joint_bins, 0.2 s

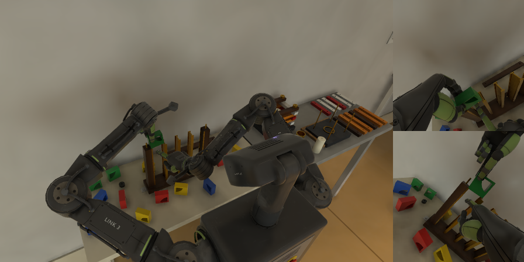R joints 114 7 -110 119 52 -80 114, 431 63 922, 26 4 -97, 96 14 26, 0, tips 28 84 87, 27 143 97, 6 40 64, -10 38 59, -21 38 54. L joints 111 40 -86 102 81 -80 66, 520 111 1059, 0 -16 -99, -100 2 0, 18, tips 15 -30 124, 23 -64 125, 6 -64 125, -10 -42 56, -22 -42 51. Torso joints 323. Base. Camera -190 346 1736, 64 -40 -66, -49 -87 5

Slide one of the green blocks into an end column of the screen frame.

128 128 128 128 128 128 128 0 128 128 128 128 128 128 128 128 128 128 128 128 128 128 128 130 122 125 127 125 122 128 10 128 128 128 128 128 128 128 128 128 128 128 128 128 128 128 128 128 128 128
